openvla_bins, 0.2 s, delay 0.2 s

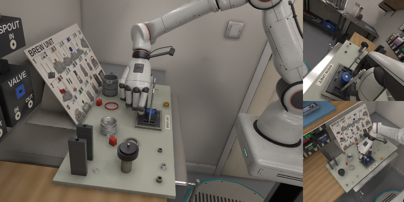R -33 39 800, -3 88 47, -13 46 -88, 9, tips 24 45 154, 25 88 157, 9 62 105, -14 57 93, -31 56 83. Base. Camera 1342, 12 -85 -51

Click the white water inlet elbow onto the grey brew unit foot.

128 128 128 128 128 128 3 127 132 128 129 123 127 128 128 128 128 128 128 128 128 128 128 128 128
